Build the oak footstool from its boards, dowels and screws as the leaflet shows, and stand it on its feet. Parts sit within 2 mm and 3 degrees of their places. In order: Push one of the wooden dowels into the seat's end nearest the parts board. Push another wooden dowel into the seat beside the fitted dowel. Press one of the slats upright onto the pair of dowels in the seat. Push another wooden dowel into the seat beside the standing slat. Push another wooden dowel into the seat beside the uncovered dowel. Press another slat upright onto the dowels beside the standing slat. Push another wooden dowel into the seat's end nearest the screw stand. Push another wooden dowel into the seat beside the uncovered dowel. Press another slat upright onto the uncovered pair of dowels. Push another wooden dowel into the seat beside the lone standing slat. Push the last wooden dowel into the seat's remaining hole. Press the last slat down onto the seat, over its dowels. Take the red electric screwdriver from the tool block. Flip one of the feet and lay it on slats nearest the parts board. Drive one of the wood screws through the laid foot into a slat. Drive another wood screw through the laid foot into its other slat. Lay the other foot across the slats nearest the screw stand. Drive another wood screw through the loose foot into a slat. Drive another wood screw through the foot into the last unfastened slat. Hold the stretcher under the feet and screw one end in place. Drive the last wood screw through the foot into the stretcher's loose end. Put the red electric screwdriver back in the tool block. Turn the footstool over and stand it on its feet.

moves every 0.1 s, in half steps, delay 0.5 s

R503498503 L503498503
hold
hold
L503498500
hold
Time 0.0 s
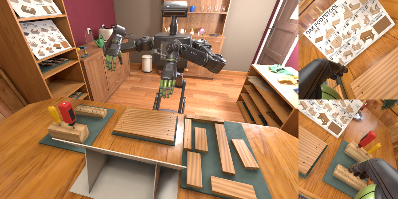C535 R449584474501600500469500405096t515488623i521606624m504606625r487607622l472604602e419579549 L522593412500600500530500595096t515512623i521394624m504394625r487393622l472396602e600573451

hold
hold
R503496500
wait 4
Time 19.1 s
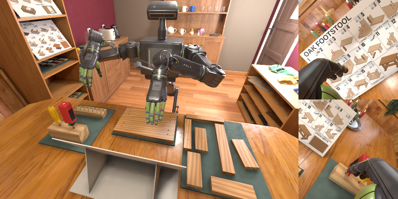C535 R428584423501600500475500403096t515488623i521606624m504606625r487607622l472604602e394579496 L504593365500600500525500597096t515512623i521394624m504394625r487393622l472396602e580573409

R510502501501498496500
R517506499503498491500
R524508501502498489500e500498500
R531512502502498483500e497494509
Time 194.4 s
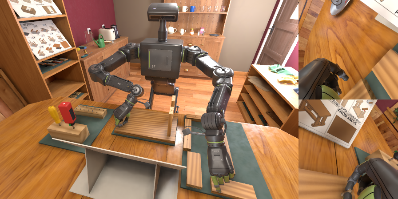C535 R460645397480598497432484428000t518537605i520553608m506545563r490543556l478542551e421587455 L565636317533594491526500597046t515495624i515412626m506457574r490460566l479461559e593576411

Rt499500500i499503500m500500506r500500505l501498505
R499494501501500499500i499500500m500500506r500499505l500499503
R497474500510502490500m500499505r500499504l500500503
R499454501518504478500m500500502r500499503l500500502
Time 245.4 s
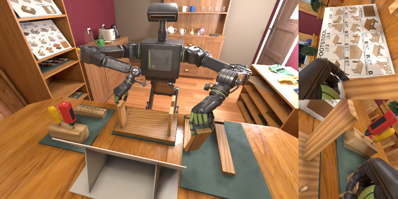C535 R460631432479598503432488428000t517537606i519554608m507544566r490542559l478541554e418558457 L552596346505586450595511528037t515490625i515418625m506456567r490459559l478459553e624578425

L508456556513464507500
Ri501496498 L509458558513466507500
L508456556513466507500
L506456555513466507500
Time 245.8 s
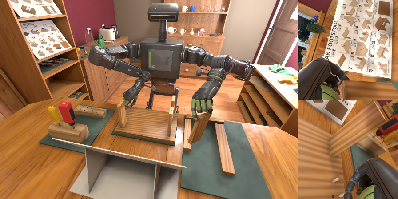C535 R470640432479598504432488427000t517537606i519554608m507544566r490542559l478541554e430560448 L554588358512591461584512553037t514490625i515418626m506456567r490459559l478459553e627573427

L505458556513466507500
L505458556513466507500e489464495
L506458555511466505500
L509460552511468505500
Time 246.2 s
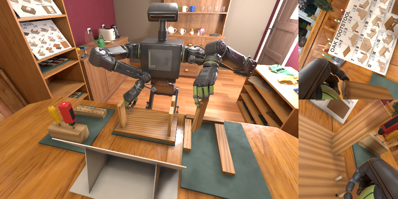C535 R470640432479598504432488427000t517537606i519553608m507544566r490542559l478541554e430560448 L556579370516595473566510574037t514490625i515418625m506456567r490459559l478459553e628568428

L506466547511472505500e492464500
L504470539510476504500e497460506
L502476530507482501500e499464507
L502484521504488501500e499474507
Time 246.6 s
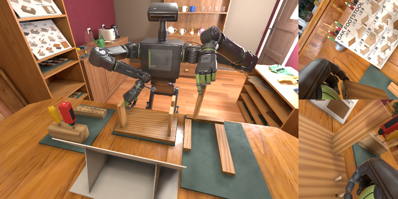C535 R470640432479598504432488427000t517537606i519553608m507544566r490542559l478541554e430560448 L558571382516598486544506589037t514490625i515418625m506456567r490459559l478459553e626562427

L499490513503494503500e503488506
L500494506501498501500
hold
hold
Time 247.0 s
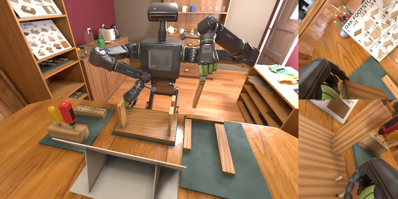C535 R470640432479598504432488427000t517537606i519553608m507544566r490542559l478541554e430560448 L559565391514599495527501596037t514490625i515418625m506456567r490459559l478459553e625554428

hold
hold
hold
R497500503 L495496506
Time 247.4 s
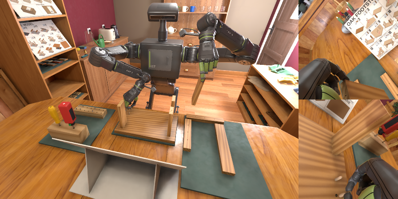C535 R470640432479598504432488427000t517537606i519553608m507544566r490542559l478541554e430560448 L560564392513599497525500597037t514490625i515418625m506456567r490459559l478459553e626552429

L493496504
hold
Rt501502499
hold
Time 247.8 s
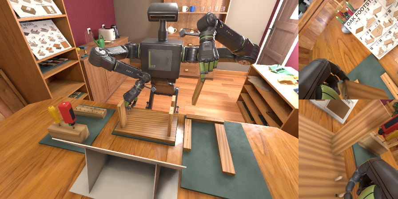C535 R470640432479598504432488427000t517537606i519553608m507544566r490542559l478541554e430560448 L560564392513599497525500597037t514490625i515418625m506456567r490459559l478459553e626552429

Rt501503499
R501500499t501504499r500500499l500500499 L499498504
R504504496m500500499
R503506497r500501499
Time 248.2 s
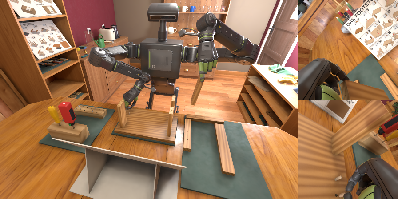C535 R469641432479598504432488427000t517537606i519553608m507544566r490542559l478541554e430560448 L559564393513599497525500597037t514490625i515418625m506456567r490459559l478459553e625552428

R497506500i500496497
R494506503m500501499
R493506504
R494504503
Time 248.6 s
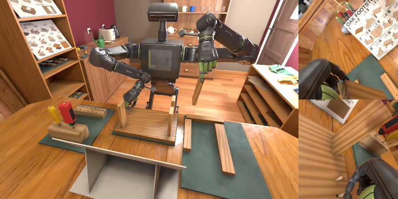C535 R470641432479598504432488427000t518537606i519553608m507544566r490542558l478541553e430561447 L559564393513599497525500597037t514490625i515418625m506456567r490459559l478459553e625552428

R499504501
hold
hold
R500490503
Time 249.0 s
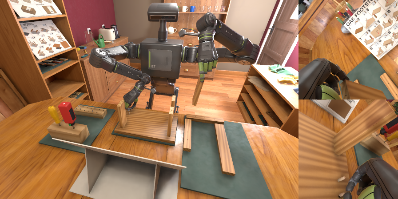C535 R469643431479598504432488427000t518537607i519553608m507545565r490542558l478541553e430562447 L559564393513599497525500597037t514490625i515418625m506456567r490459559l478459553e625552428

R500482503
R500484503
hold
hold
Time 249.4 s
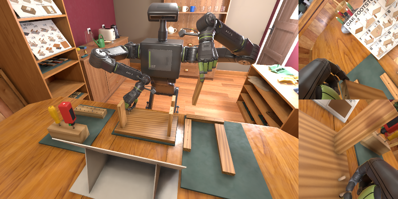C535 R469643431479598504432488427000t518537606i519553607m507545565r490542558l478541553e430562447 L559564393513599497525500597037t514490625i515418625m506456567r490459559l478459553e625552428

hold
R501502501t501504498i501497499r499500499
R506504503
R503506503
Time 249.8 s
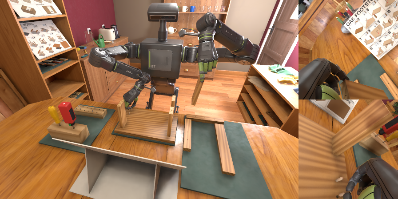C535 R470641432479598504432488427000t518537607i519553607m507545565r490542558l478541553e430561448 L559564393513599497525500597037t514490625i515418625m506456567r490459559l478459553e625552428

R497504503
R494504503
R494504503
R496506502
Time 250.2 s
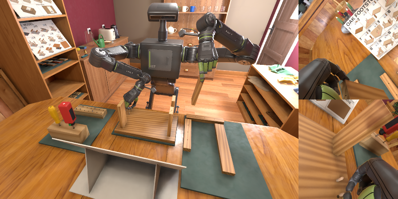C535 R470641432479598504432488427000t518537607i519553608m507545565r490542558l478541553e430561447 L559564393513599497525500597037t514490625i515418625m506456567r490459559l478459553e625552428

R499506501
hold
hold
hold
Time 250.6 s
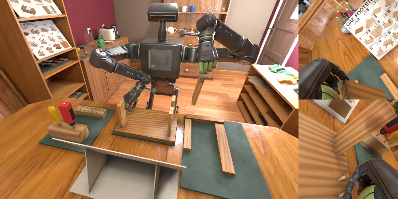C535 R470643432479598504432488427000t518537606i520553608m507545565r489542557l478541553e430562447 L559564393513599497525500597037t514490625i515418625m506456567r490459559l478459553e625552428

Rt501506497i501494497l501501499
Rm500500499r500501499
R499504504l500501499
R499506504m500500499
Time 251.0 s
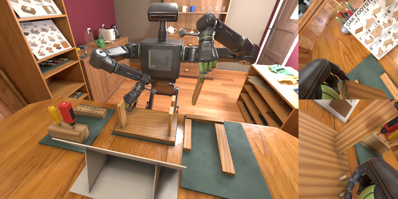C535 R470643432479598504432488427000t518537606i520553608m507545565r489542557l478541553e430563447 L559564393513599497525500597037t514490625i515418625m506456567r490459559l478459553e625552428

R499506504m500500499r500500499
Ri500493496
hold
hold
Rt501505498i501495497
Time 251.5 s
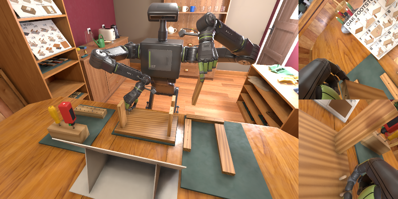C535 R470644432479598503432488427000t518537606i520553608m507545564r490543557l478542552e430563447 L559564393513599497525500597037t514490625i515418625m506456567r490459559l478459553e625552428

Rt500502499i500498499
Rt500499500i500501500
Rt500496500i500503500
Rt500494502i500505500
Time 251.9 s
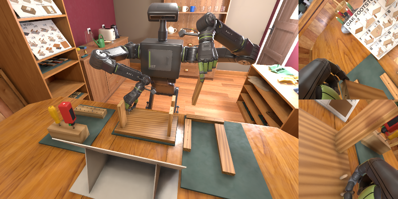C535 R470644432479598503432488427000t518537606i519553608m507545563r490543556l478542551e430563447 L559564393513599497525500597037t514490625i515418625m506456567r490459559l478459553e625552428

Rt500496501i499507500m500499505r500498503l501498502
Rm500498507r501497504l500499503
Rm500498507r500498506l501498505
R499494501m499500506
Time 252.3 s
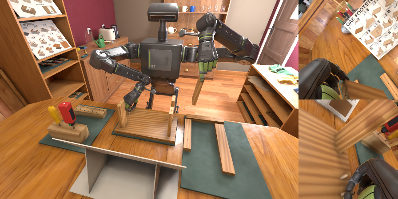C535 R470644432479598504432488427000t518537606i519554608m507545563r490543556l478542551e430564447 L559564393513599497525500597037t514490625i515418625m506456567r490459559l478459553e625552428

R499472501505502489500l500500502
R500454503513504477500m500501503r500500502l500500502e455460537
R509464511516504471500r500500502
R518486519515504473500r500500502
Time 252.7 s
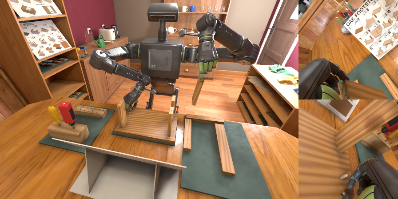C535 R470645432479598504432488427005t518532607i518561608m507543569r490540559l478540554e430564447 L559564393513599497525500597037t514490625i515418625m506456567r490459559l478459553e625552428

R513500515509504484500r500500502l501500501
R504506507l501500501
R500508503
R499510504l500500501
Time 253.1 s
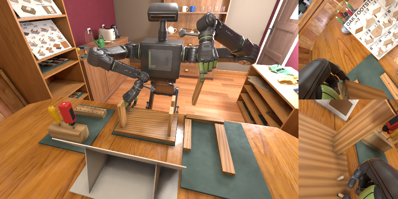C535 R471639432490599510430500428005t518532607i518562608m506543574r490540563l478540557e423558453 L559564393513599497525500597037t514490625i515418625m506456567r490459559l478459553e625552428

R499512504
R499514504
R499516504
R499516504
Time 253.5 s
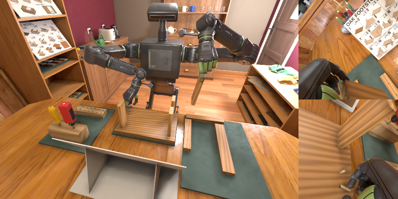C535 R473639435500599516429512430005t518532607i518562608m507544574r490540566l479539559e421559454 L559564393513599497525500597037t514490625i515418625m506456567r490459559l478459553e625552428

R499510504
hold
hold
hold
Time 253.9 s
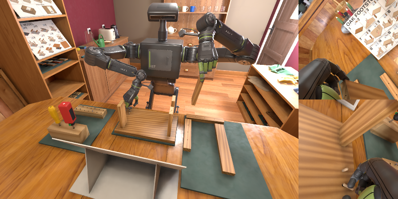C535 R473642436500599516429512430005t518532607i518562608m507544574r490540566l479539560e421562453 L559564393513599497525500597037t514490625i515418625m506456567r490459559l478459553e625552428

R500482503
R500468503
R497464503
R497468503
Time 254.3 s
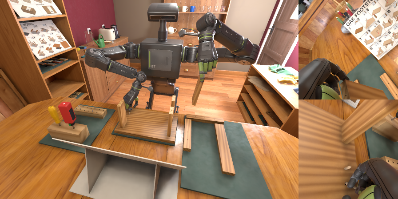C535 R473644436500599516429512430005t518532607i518562608m507544574r490540566l479539560e421563453 L559564393513599497525500597037t514490625i515418625m506456567r490459559l478459553e625552428

R499480501
hold
hold
hold
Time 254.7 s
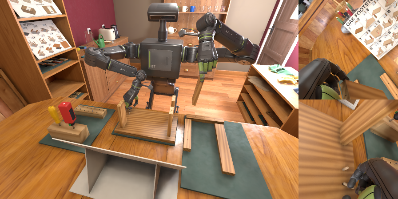C535 R473640436500599516429511430005t518532607i518562608m507544574r490540566l479539560e420560454 L559564393513599497525500597037t514490625i515418625m506456567r490459559l478459553e625552428

R499468504500498500500t499494500i499506500e495474509 L489496506t500492499i501507499
R495438506499496499500t498484502i497518501e488454522 L478496512t501485498i502514498e487482496
R483434506496484496500t497482510i497525514 L461496521t501479497i502520497m500500498r500499499e481468496
R472448509496472493500t497480514 L444494527t501479497r500499498l500499499e470452497
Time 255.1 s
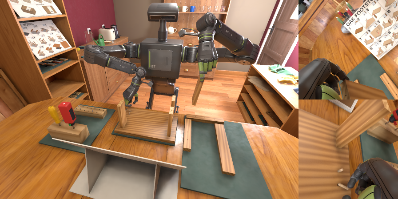C535 R473637436500599516429512430005t518532607i518562608m507544574r490540566l479539560e420559455 L559564393513599497525500597037t514490625i515418625m506456567r490459559l478459553e625552428

R462460505495466490500 L426494532t501478497i501521497m500499497l500499498e454440493
R459468497494464489500t498494505 L413494537r499499498e439442486
R460472493493464488500 L407498541e429440488
R462474491491466489500t500500501 L407502541e420446488
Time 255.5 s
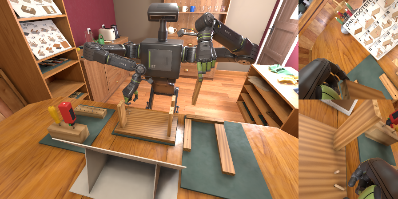C535 R473628436501599515432511428022t517521608i516574610m507544574r490540566l479539560e416551460 L556564394513599497525500597036t514489624i516419625m506456566r490459559l478459553e623548428

R465472497493466490500t501499500 L407504541
R466472507493464490500t500499500 L405512543500500500500
R469472515491464489500 L408522540
R470472524493464490500 L409530538
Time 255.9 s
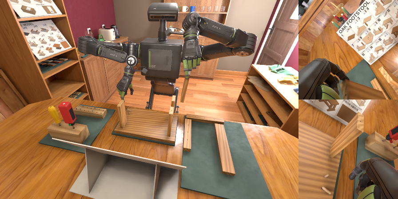C535 R464620436504599512453513413045t514506621i515588622m507544574r490540566l479539560e402551480 L539564401514599497525500597036t514488624i515419625m506455563r490457556l478458551e611536425

R473472532493464490500 L412536535e406492495
R476472535493464490500 L416542534e408498499
R473472526493464490500 L418548532e408508499
R469470515494464489500 L418552532e405514502
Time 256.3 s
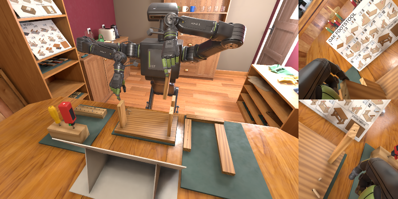C535 R456615436509599509478511403045t514506622i515588622m507544574r490540566l479539560e393557503 L518566410514599497524500597036t514488624i515419625m506455563r489457556l478458551e590529422

R466472510495464490500 L423554529e412518506
R468474508494464492500 L429558526e417524507
R469472510493464490500 L437560523e425526510
R468472511493464490500 L447560522e432540505
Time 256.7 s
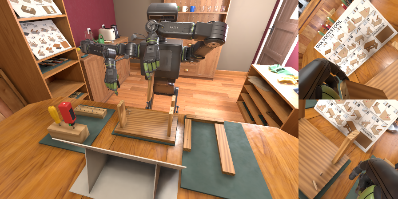C535 R450609442515599507506506400045t513506622i515588622m507544574r490540566l479539560e391566524 L498575417514599497524500597036t514488624i515419625m506455563r489457556l478458551e569529421

R468472511493464490500 L460552517e448544500
R469472510494464492500 L469544512e459532503
R473478508496470493500 L483530506
R480482506496476493500 L493520504
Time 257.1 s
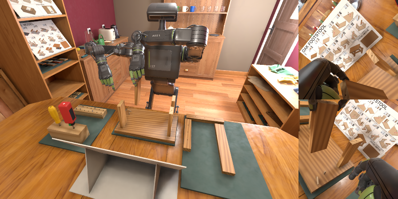C535 R443603445521598508533500405045t513506622i515588622m507544574r490540566l479539560e392570532 L481588423514599497524499597036t514488624i515419625m506455563r489457556l478458551e551534423

R490488505498486496500 L499508504
hold
R501498501
R501498501500500500500
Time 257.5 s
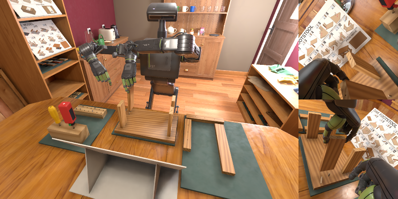C535 R435598447526596509556493417045t513506622i515588622m507544574r490540566l479539560e393570532 L472600426514599497524499597036t514488624i515419625m506455563r489457556l478458551e542541423

hold
hold
hold
R504498501 L504498498
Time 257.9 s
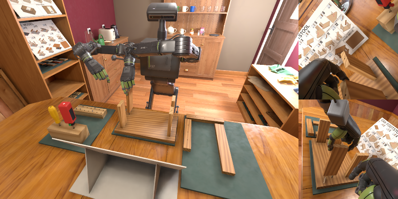C535 R433596447528595510563490423045t513506622i515588622m507544574r490540566l479539560e392570532 L471602426514599497524500597036t514488624i515419625m506455563r489457556l478458551e541541423

R507498501 L507498498
hold
hold
hold
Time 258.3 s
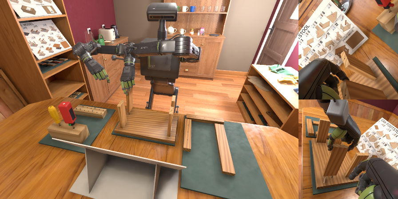C535 R433596447528595510563490423045t513506622i515588622m507544574r490540566l479539560e392570532 L471602426514599497524500597036t514488624i515419625m506455563r489457556l478458551e541541423

L502498504499500501500
L502500507496498502500
L500500508
L500500508496498502500
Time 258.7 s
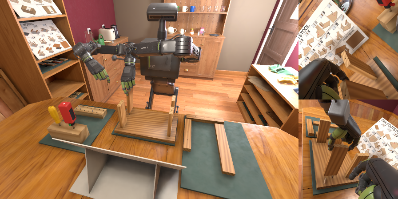C535 R434596447528595510563490423045t513506622i515588622m507544574r490540566l479539560e392570532 L472602426514599497524500597036t514488624i515419625m506455563r489457556l478458551e542541423

L500500506496498502500
L502502504
L502500504
hold
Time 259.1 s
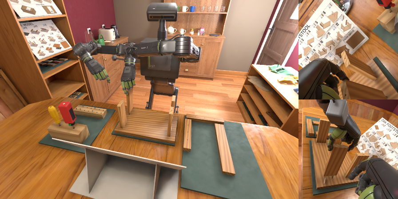C535 R433596447528595510563490423045t513506622i515588622m507544574r490540566l479539560e392570532 L472602427513599495524501597036t514488624i515419625m506455563r489457556l478458551e541541423

L503498503499500501500
hold
hold
hold
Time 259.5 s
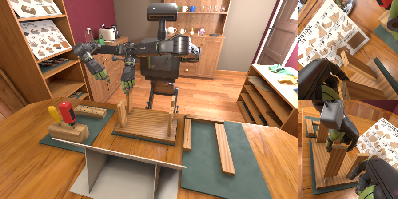C535 R433596447528595510563490423045t513506622i515588622m507544574r490540566l479539560e392570532 L471603428513599494523503597036t514488624i515419625m506455563r489457556l478458551e540541424

L504496501t502478497
hold
hold
L504498501
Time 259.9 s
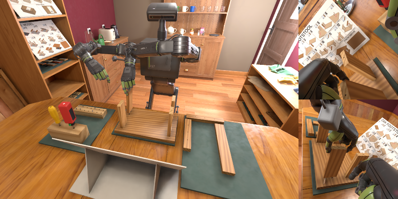C535 R433596447528595510563490423045t513506622i515588622m507544574r490540566l479539560e392570532 L471603428512599493523504597036t514488624i515419625m506455563r489457556l478458551e540541424

hold
L503502500
L503504500e494516497
L503504503e494524495
L503502503e494520495
L503500500e494512497
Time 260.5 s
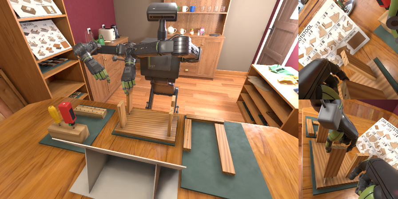C535 R433596447528595510563490423045t513506622i515588622m507544574r490540566l479539560e392570532 L472603428512599493523504597036t514488624i515419625m506455563r489457556l478458551e540541423

L501500501500500500500
L499502501498498496500
L494502503498500493500
L493502504497500492500
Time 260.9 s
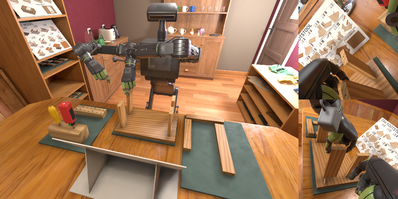C535 R433596447528595510563490423045t513506622i515588622m507544574r490540566l479539560e392570531 L472604428512599493523504597036t514488624i515419625m506455563r489457556l478458551e540545422

L493504504497500492500
L496506504
L500508503500500497500
hold
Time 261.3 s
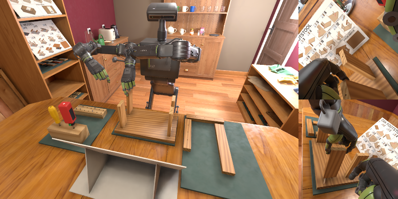C535 R433596447528595510563490423045t513506622i515588622m507544574r490540566l479539560e392570532 L471605428514599493522504597036t514488624i515419625m506455563r489457556l478458551e538546423

hold
hold
R508500500 Lt501489499i501511499
R517500497 L504500501t501500500i500501500
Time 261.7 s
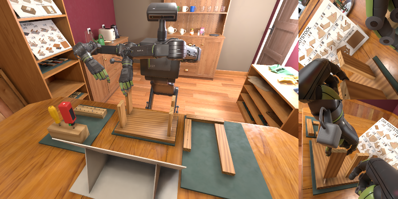C535 R433596447528595510563490423045t513506622i515588622m507544574r490540566l479539560e392570532 L469605429519598491523504597036t514488624i515419625m506455563r489457556l478458551e535546425

R524500495 L504478501t500502500i500498500
R530500495 L506456500501502501500t500504500i500496500
R535500495 L508456500504512507500t500506500i500494500m500501503r500501502l500500501
R538500495 L513472501509522514500m500501506r500501504l500501504
R539500493 L514486500512526517500t501502500m500502507l500501503
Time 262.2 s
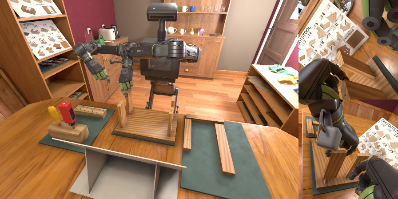C535 R434596447528595510563490423045t513506622i515588622m507544574r490540566l479539560e392570531 L469606429519598491523504597037t514489624i515419625m506455563r489457556l478458551e535546425

R538502492 L514494500512528517500m500500506r500501506l501502505
R535502492 L514498500512530517500m500500505l501501503
R532502495 L514498502512530517500r500501505e561518473
R530502495 L514498500512528517500r500500502l500500502
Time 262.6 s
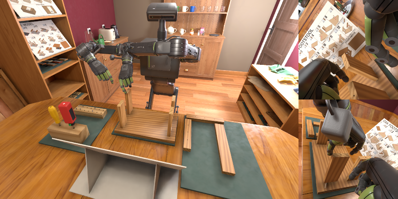C535 R441597446528595510563490423045t513506622i515588622m507544574r490540566l479539560e392568528 L470599429516598492529503596045t514494624i514413625m506456565r490458557l478458552e541543422

R530502498 L514496500513528518500m500500501r500500502
R528502496 L514498500513530518500
R527502495 L514498500512530517500l501500501
R524502495 L514498500512528517500
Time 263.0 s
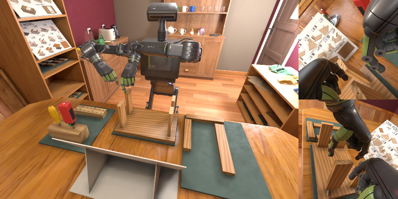C535 R448598444528596510563490423045t513506622i515588622m507544574r490540566l479539560e391567525 L472598428503600499549499587046t515495624i514411625m506456573r490459564l478460557e554547415

R521502498 L514500500513528518500
R521502498 L514500500513530518500
R521502498 L514498500512530517500
R520502497 L514498500512530517500
